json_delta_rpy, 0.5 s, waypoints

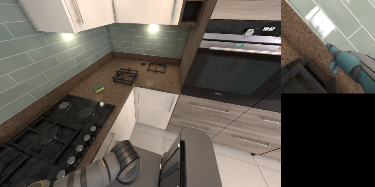R 708 296 64, 48 3 -88, 87 6 48, 0, tips 54 81 67, 19 62 86, 4 65 91. Base. Head -73 43. Camera -35 81 619, 22 -70 -68, -95 -30 0

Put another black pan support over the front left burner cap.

{"arm": {"position": {"x": 0.3, "y": 0.0, "z": -0.1}, "thumb": {"thumb_x": 0.8, "thumb_y": -0.5, "thumb_z": 0.1}, "index": {"index_x": -0.3, "index_y": 0.4, "index_z": 0.2}, "middle": {"middle_x": 0.0, "middle_y": 0.4, "middle_z": 0.1}}, "base": {"forward": -8.3, "left": -51.1, "turn_left": 0.1}}
